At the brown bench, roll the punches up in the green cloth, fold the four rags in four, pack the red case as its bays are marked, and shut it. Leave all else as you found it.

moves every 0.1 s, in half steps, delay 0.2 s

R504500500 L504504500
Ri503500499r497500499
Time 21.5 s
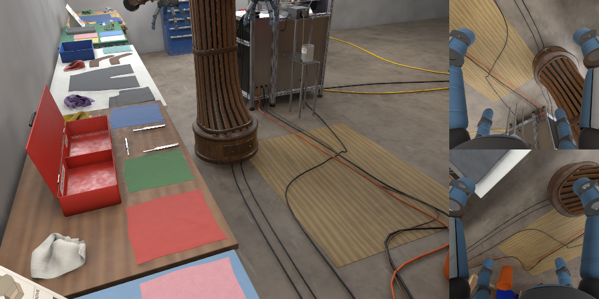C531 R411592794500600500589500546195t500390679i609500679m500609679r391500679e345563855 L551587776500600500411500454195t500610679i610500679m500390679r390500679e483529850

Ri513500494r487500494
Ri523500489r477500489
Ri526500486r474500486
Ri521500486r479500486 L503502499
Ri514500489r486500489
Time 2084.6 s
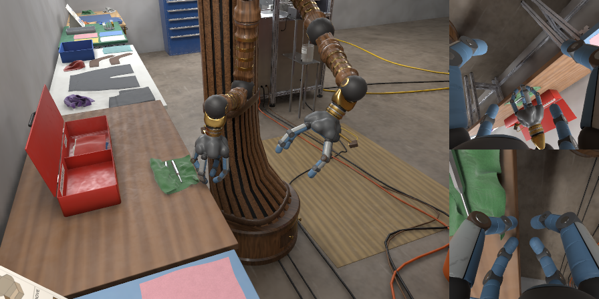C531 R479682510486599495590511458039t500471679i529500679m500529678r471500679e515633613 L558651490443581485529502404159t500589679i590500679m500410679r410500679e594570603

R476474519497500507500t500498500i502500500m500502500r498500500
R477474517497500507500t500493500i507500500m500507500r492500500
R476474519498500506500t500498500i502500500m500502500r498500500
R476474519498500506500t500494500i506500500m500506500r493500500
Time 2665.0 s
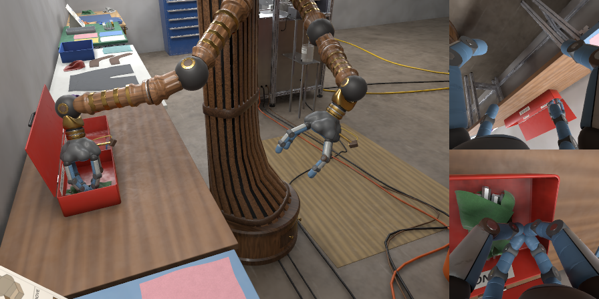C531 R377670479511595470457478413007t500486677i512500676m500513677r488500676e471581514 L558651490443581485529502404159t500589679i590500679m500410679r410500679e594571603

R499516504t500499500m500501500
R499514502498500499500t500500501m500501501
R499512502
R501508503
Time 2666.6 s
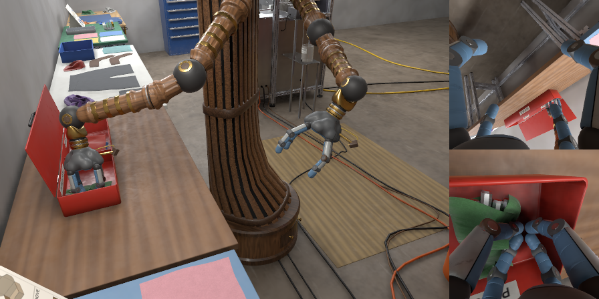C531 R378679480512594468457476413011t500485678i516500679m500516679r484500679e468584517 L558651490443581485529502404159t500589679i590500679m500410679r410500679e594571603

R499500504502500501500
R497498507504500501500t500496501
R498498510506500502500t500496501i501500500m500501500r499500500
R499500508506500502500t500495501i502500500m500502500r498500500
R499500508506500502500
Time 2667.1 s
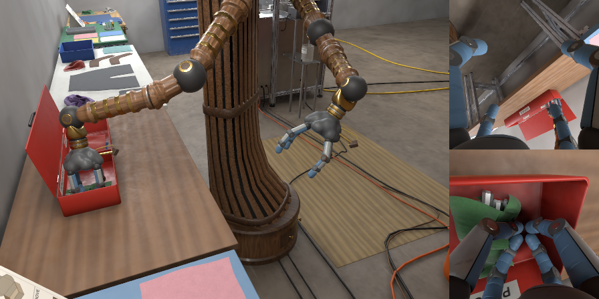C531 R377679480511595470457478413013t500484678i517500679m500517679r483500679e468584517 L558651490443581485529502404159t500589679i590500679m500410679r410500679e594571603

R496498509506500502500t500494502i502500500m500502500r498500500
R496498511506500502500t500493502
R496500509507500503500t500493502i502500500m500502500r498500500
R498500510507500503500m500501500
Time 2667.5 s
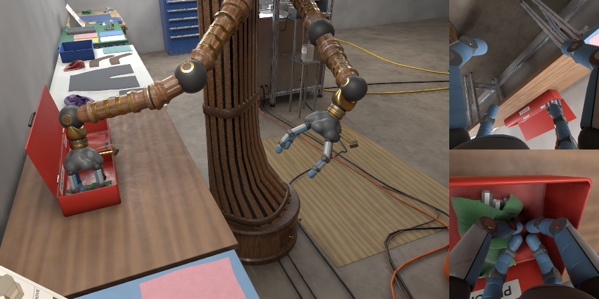C531 R377679481510596474457481412017t500482678i519500678m500519679r481500678e469584517 L558651490443581485529502404159t500589679i590500679m500410679r410500679e594571603

R498500510505500504500t500493503m500502500
R496500511507500505500t500493503m500501500r498500501
R496500511507500503500t500492503i502500500m500502500r497500501
R498502510507500503500
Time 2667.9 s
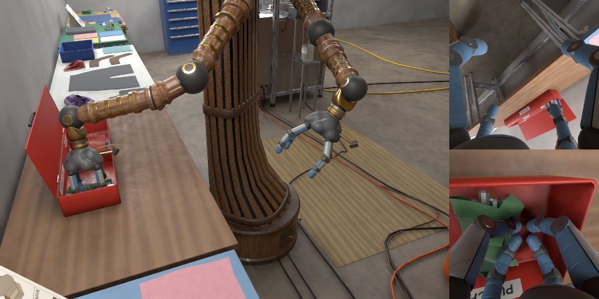C531 R377679482508597479458484411021t500480678i520500678m500520679r481500678e471585517 L558651490443581485529502404159t500589679i590500679m500410679r410500679e594571603

R498502510509500504500t500492503m500502500r496499501e499496497
R496502509509500504500t500492503r496499501
R496500509509500504500t500491503i502500500m500502500r495499501
R498502512509500504500t500491503m500501500r495499501
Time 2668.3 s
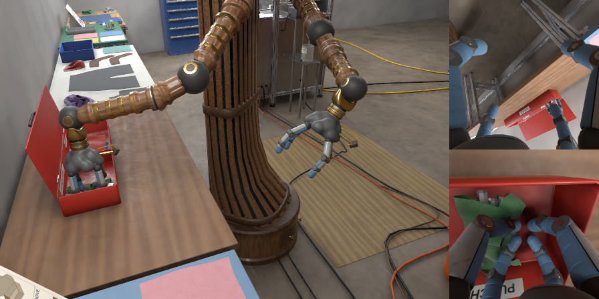C531 R376679483506599485458489410024t500478678i522500678m500522679r479500678e471585516 L558651490443581485529502404159t500589679i590500679m500410679r410500679e594571603

R498502510509500504500t500492502m500502500r495499501
R498502510509500504500m500501500
R498502510507500503500t500494502r495500501
R496500509
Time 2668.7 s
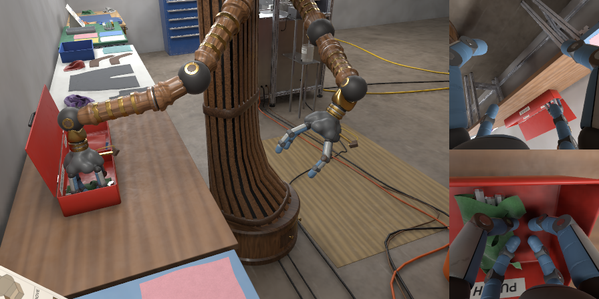C531 R376680485503600492458494409031t500474679i524500678m500524679r476500678e472585516 L558651490443581485529502404159t500589679i590500679m500410679r410500679e594571603

R497500507502500501500t500498501m500499500r498500501
Rt500504498i495500498m500494497r504500498
Rt500508497i491500496m500490496r509500497
Rm500492496
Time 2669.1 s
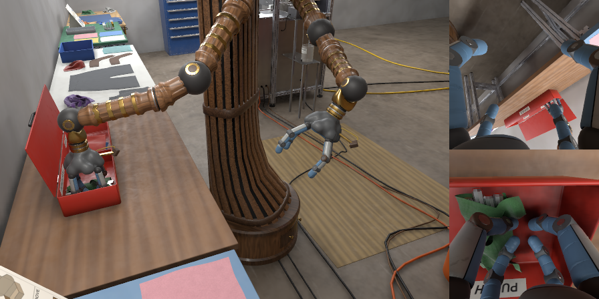C531 R376680486502600495458497409031t500473679i524500678m500524679r476500678e472585516 L558651490443581485529502404159t500589679i590500679m500410679r410500679e594571603

Ri496500498m500496498r505500498
Rm500499500r501500500
Rt500498501i502500502m500502502r498500502
Ri503500502m500503502r497500502
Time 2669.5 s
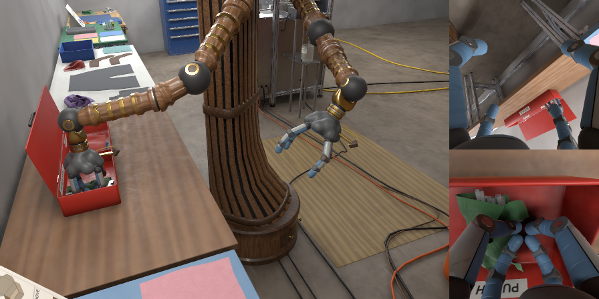C531 R376680486502600495458497409015t500481676i516500675m500515675r484500675e472585516 L558651490443581485529502404159t500589679i590500679m500410679r410500679e594571603

Rm500503502r497500502
Rt500498501i503500501r497500501
Ri502500501m500502501
Rt500498502m500502501r498500501
Ri502500501r498500501
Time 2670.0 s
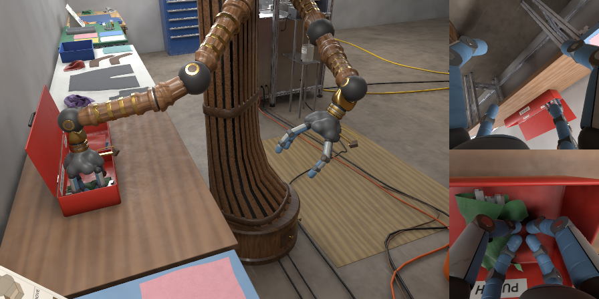C531 R376680486502600495458496409019t500480677i518500677m500518677r481500677e472585516 L558651490443581485529502404159t500589679i590500679m500410679r410500679e594571603

Rt500498501
Ri501500501
Ri501500501m500501501
R499500508t500498501i502500501m500502501r498500501
R498500510502500501500t500494501i505500500m500506500r494500501
Rt500497501i502500500m500503500r496500501
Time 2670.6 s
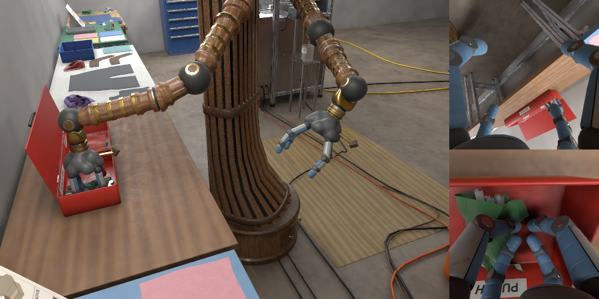C531 R376680486502600495458496409022t500479677i521500679m500520679r480500678e472585516 L558651490443581485529502404159t500589679i590500679m500410679r410500679e594571603

R496500509502500501500t500492502i505500500m500506500r491500502
R496500511504500501500i502500500m500502500
R496500511t500489502i505500500m500505500r488499502
R498500510502500501500t500491502i502500500m500502500r490499502
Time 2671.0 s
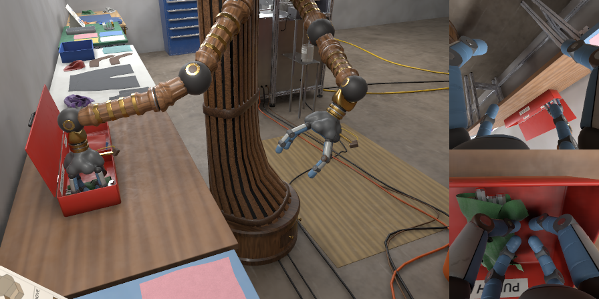C531 R375680487501600497458498409029t500477677i525500679m500525679r478500677e472585516 L558651490443581485529502404159t500589679i590500679m500410679r410500679e594571603

R498502512502500501500t500489502i504500500m500504500r487499502
R498502512502500501500t500491502r487499503
R496502511502500501500t500490502i504500500m500504500r486499503
R496502511502500501500r487499504
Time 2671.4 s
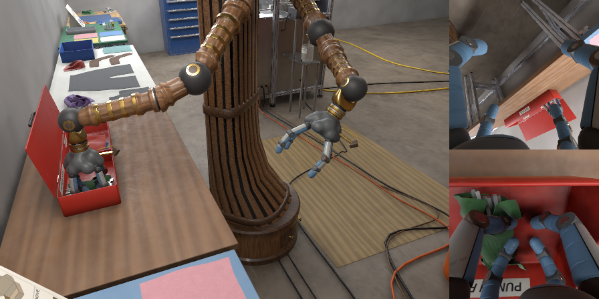C531 R375680488501600498458499409040t500469678i529500678m500529678r472500677e473586516 L558651490443581485529502404159t500589679i590500679m500410679r410500679e594571603

R498502512502500501500r488499503
Rt500504499i494500498m500494498r500499500
Rt500512496i486500495m500486495r512500496
Rt500517493i478500490m500478490r522499491
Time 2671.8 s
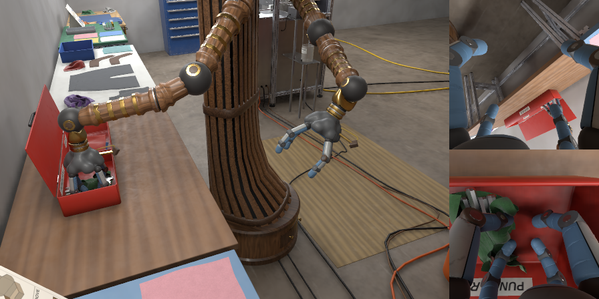C531 R374680489500600500458500409050t500462679i532500678m500532678r464500678e473586516 L558651490443581485529502404159t500589679i590500679m500410679r410500679e594571603

Rt500514494i482500491m500482491r520499491
Rt500506498i492500497m500492497r509500497
Rt500499501i502500502m500502502r499500502
Rt500496503i506501504m500506504r494500504
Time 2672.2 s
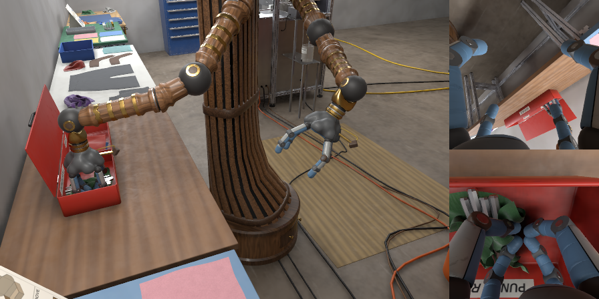C531 R374680489500600500458500409012t500480672i512499670m500512670r485500670e473586517 L558651490443581485529502404159t500589679i590500679m500410679r410500679e594571603

Rt500495503i507501504m500507504r493500504
Rt500496503i506500504m500506504r494500504
Rt500497502i505500503m500505503r494500503
Rt500497502i504500503m500504503
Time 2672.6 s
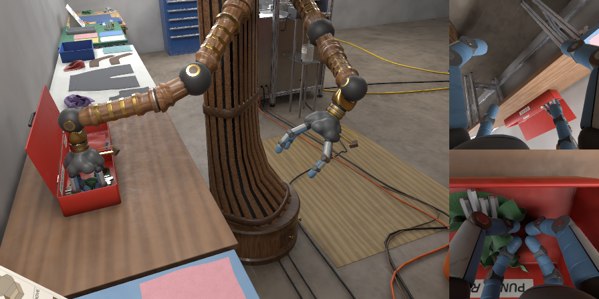C531 R374680489500600500458500409022t500476675i518500674m500517674r479500674e473586516 L558651490443581485529502404159t500589679i590500679m500410679r410500679e594571603

Ri503500502m500503502r496500502
Ri503500501m500503501
R499498502498500499500i502500501m500502501
R501498498493500497500t500498501r498500501
R501496496489500496500i501500501m500501501
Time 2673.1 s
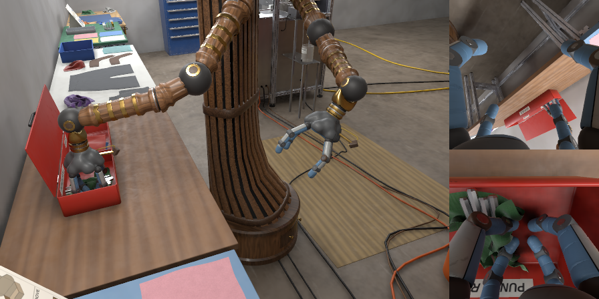C531 R374680489500600500458500409029t500474677i523500677m500523677r474500677e473586516 L558651490443581485529502404159t500589679i590500679m500410679r410500679e594571603

R503496497489500496500
R503498497491500496500t500499501i501500500m500501500
R501498496489500496500
R501496496489500496500
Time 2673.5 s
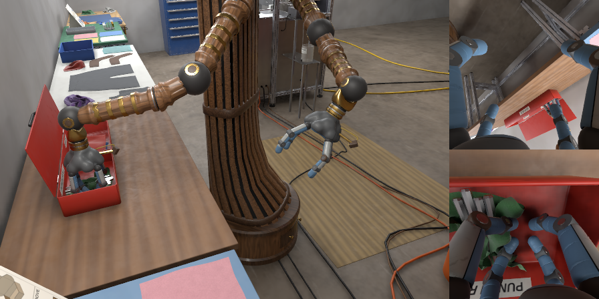C531 R375680488503600493458495409032t500473678i524500678m500524678r472500678e472586516 L558651490443581485529502404159t500589679i590500679m500410679r410500679e594571603

R503496497489500496500
R504496495489500496500
R501496496489500496500
R501492498493500497500
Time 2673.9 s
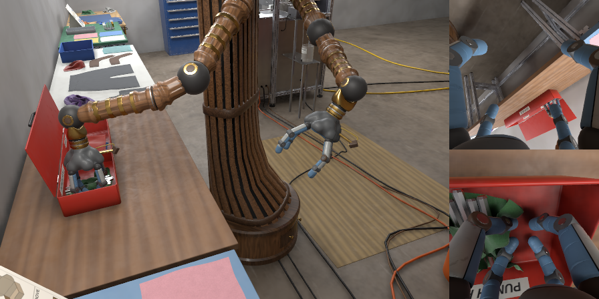C531 R376679486506599485458489410033t500472679i525500678m500525678r472500678e471585517 L558651490443581485529502404159t500589679i590500679m500410679r410500679e594571603

R500488500
R503484499
R502482501
R500482500t500496501i507500501m500507501r496500501e496488492
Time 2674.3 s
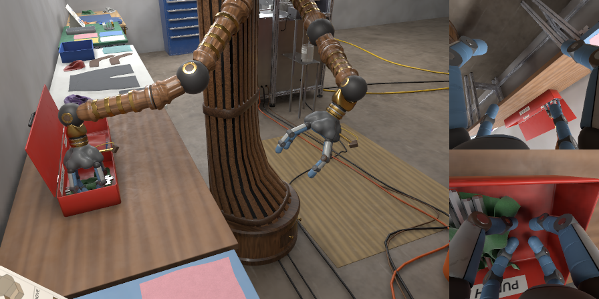C531 R376678485507598481458485411033t500472679i525500678m500525678r472500678e471585516 L558651490443581485529502404159t500589679i590500679m500410679r410500679e594571603

R500482500t500496500
R500482500
R501484503
R501482503502500501500r499500500
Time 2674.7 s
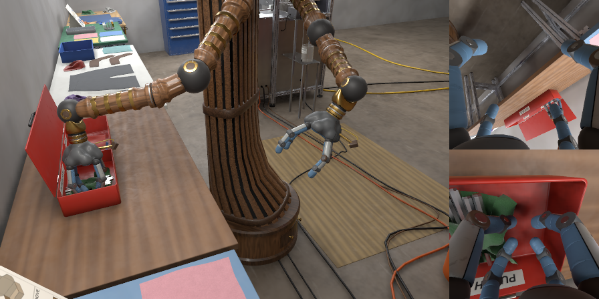C531 R376674484507598480458485411042t500469679i530500679m500530679r469500679e472583514 L558651490443581485529502404159t500589679i590500679m500410679r410500679e595572603

R500476500506500502500
R500474500507500503500t500499500i501500500m500501500r499500500
R500474500507500503500
R500474500507500503500
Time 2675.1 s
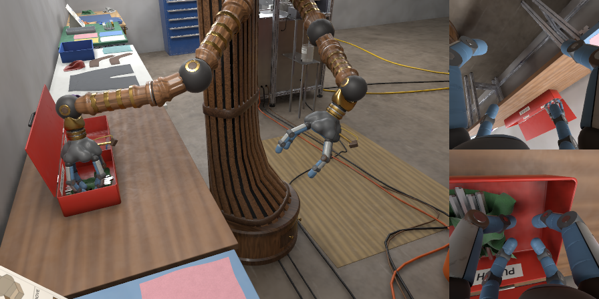C531 R376670484506598483458487410044t500468679i532500679m500532679r468500679e473583513 L558651490443581485529502404159t500589679i590500679m500410679r410500679e595572603

R500474500509500504500
R502474501510500502500t500499500i501500500m500501500r499500500
R502474501510500502500t500500501
R502476501509500505500t500497500i503500500m500503500r497500500
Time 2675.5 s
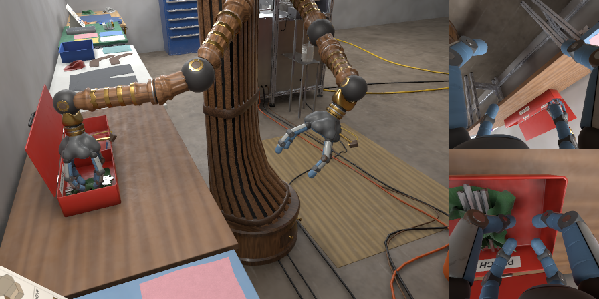C531 R376665484503599490458492410046t500467679i533500679m500532679r467500679e475581511 L558651490443581485529502404159t500589679i590500679m500410679r410500679e595572603

R503478503510500508500t500501500i500500499m500500499r500500499
R506478502510500508500t500496500i504500500m500504500r496500500
R506476502510500508500t500499500i501500500m500501500r499500500e515494489
R503476503510500508500t500494500i506500500m500506500r494500500
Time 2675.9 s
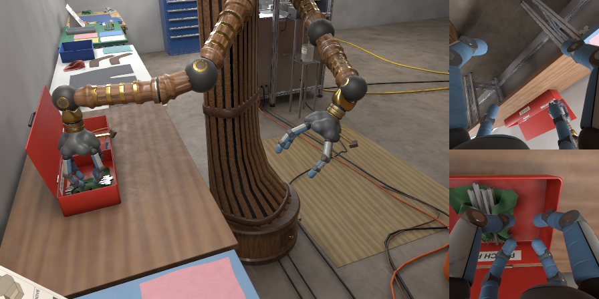C531 R377660484499600497458497409048t500466679i534500679m500534679r466500679e478581509 L558651490443581485529502404159t500589679i590500679m500410679r410500679e595572603

R504476501510500508500t500499500i501500500m500501500r499500500
R506478502512500509500t500495500i505500500m500505500r495500500
R506478502512500509500t500499500i501500500m500501500r499500500
R506476502512500509500t500495500i506500500m500506500r494500500
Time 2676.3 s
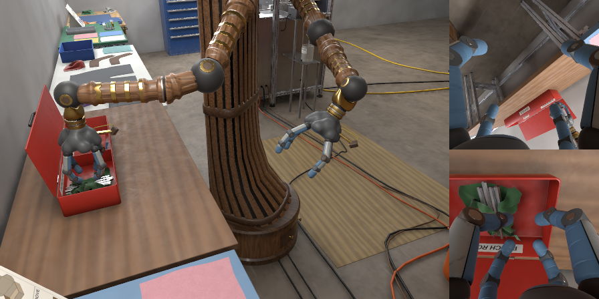C531 R378655484493600504458501409056t500462679i538500679m500538679r462500679e483581507 L558651490443581485529502404159t500589679i590500679m500410679r410500679e594571603

R505476504510500508500t500499500i501500500m500502500r499500500
R506480502510498508500t500495500i506500500m500506500r494500500
R506486502508498507500t500498500i502500500m500502500r498500500
R506488502508500507500t500495500i506500500m500505500r494500500
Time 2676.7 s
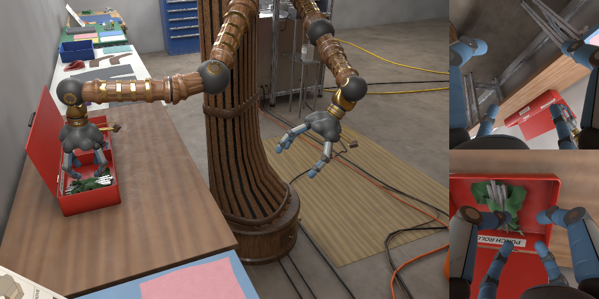C531 R379650484486598512458506409064t500458679i542500679m500542679r458500679e488582506 L558651490443581485529502404159t500589679i590500679m500410679r410500679e594571603

R506486500508500507500i503500500m500503500r497500500
R506488500506498507500t500495500i505500500m500505500r495500500
R506488502506498507500
R506488502507498509500t500496500i505500500m500505500r495500500
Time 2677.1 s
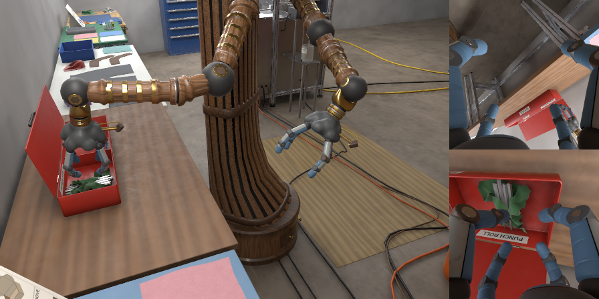C531 R380647484481596518459509409074t500453679i547500679m500547679r453500679e491584506 L558651490443581485529502404159t500589679i590500679m500410679r410500679e594572603

R504488500507500509500t500496500
R506488502506500507500t500495500i505500500m500505500r495500500
R506488502506498507500t500492500i509500500m500509500r491500500
R504490501505498504500
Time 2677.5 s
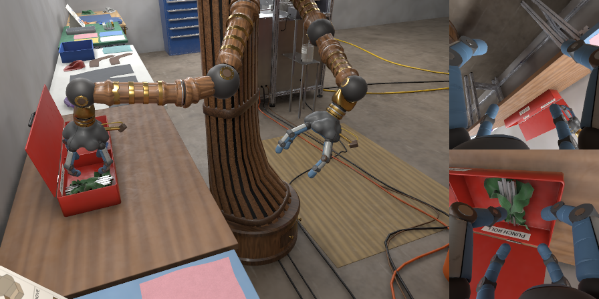C531 R381645483475594523459511410084t500448679i552500679m500552679r448500679e495586506 L558651490443581485529502404159t500589679i590500679m500410679r410500679e594572603

Ri505500500r495500500
hold
hold
R498500506t500501500i499500500m500499500r501500500
R491504518497500497500t500503499i496500499m500496499r504500499
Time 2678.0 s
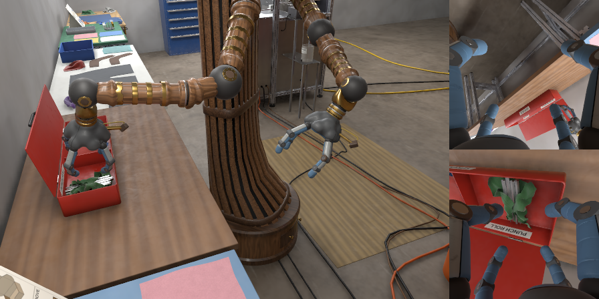C531 R382643483472593525459513410100t500441679i560500679m500560679r440500679e497587506 L558651490443581485529502404159t500589679i590500679m500410679r410500679e594572603

R484508530492502493500t500506498i491500498m500491498r509500498
R480510537488502491500t500502500i498500500m500498500r502500500
R480510537488500491500t500505499i494500499m500494499r506500499e474492501
R480512537489502489500t500500501i501500501m500501501r499500501e472490500
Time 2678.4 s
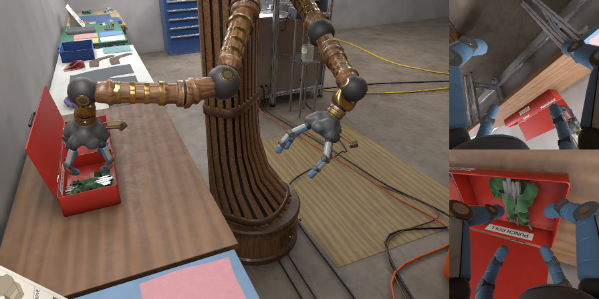C531 R380645486475594523459511410093t500444678i556500678m500556678r444500678e495587507 L558651490443581485529502404159t500589679i590500679m500410679r410500679e594572603

R480510535489502489500t500502500i496500500m500496500r504500500e469490503
R480510535488502491500t500506499i490500498m500490498r510500498
R480510537490500492500t500499500i500500501m500500501r499500500
R480512537491500490500t500503500i496500500m500496500r504500500
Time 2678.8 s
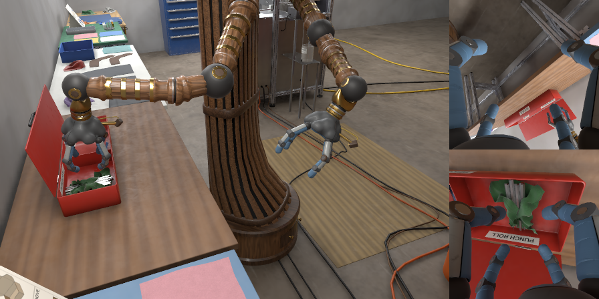C531 R376648493482597515459507409088t500446678i553500678m500553678r447500678e490586508 L558651490443581485529502404159t500589679i590500679m500410679r410500679e595572603

R480512537489502489500t500500501i502500501m500502501r498500501
R480512537489502489500t500501500i497500499m500497499r502500500
R480512535488500491500t500505499i491500498m500491498r508500499
R484512532490500492500t500500501i499500500m500500501r500500501
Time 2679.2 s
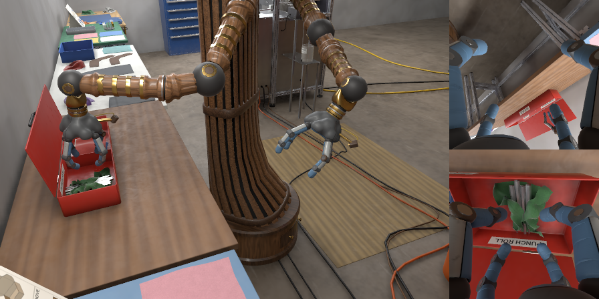C531 R372650501489599508458503409079t500450678i548500678m500549678r452500678e483585510 L558651490443581485529502404159t500589679i590500679m500410679r410500679e594571603

R489514528491500495500t500504499i496500499m500496499r504500499
R490518526491500495500t500500501i504500502m500504501r497500501
R490518526491500495500t500502500i499500501m500498500r502500500
R490516526491500495500t500504499i494500499m500494499r506500499
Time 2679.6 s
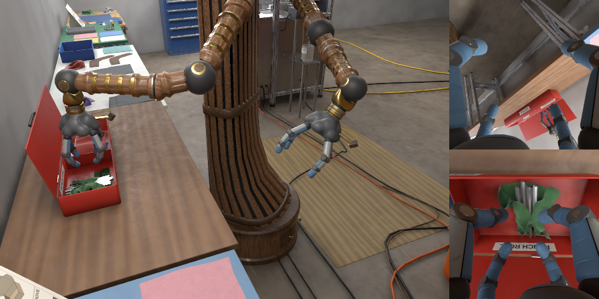C531 R369654507495600500459498409074t500451678i544500677m500545678r455500678e476584513 L558651490443581485529502404159t500589679i590500679m500410679r410500679e594571603

R490516526491500495500t500500501i499500500m500501500r499500500
R490518526491500495500t500503499i497500499m500497499r503500499e474494512
R489518528491500495500t500500501i504500501m500503501r497500501
R490516526491500495500t500502500i499500500m500498500r502500500
